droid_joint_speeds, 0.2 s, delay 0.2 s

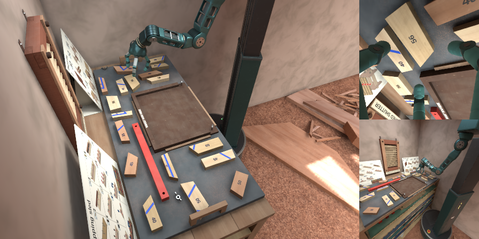R joints -32 17 99 -35 -81 -121, 519 198 128, 21 12 -97, -87 48 -13, 91, tips 0 -54 153, 47 27 153, -46 27 153. Torso joints 811. Base. Camera 199 1278 872, 5 -69 -72, -100 -7 1

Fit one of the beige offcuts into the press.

[0.00, 0.43, -0.83, -0.01, -0.04, -0.04, 0.38, 0.000, 0.000, 0.000, 0.000, 0.000, 0.000, 0.000, 0.000, 0.000, 0.000, 0.000, 0.000, 0.00]
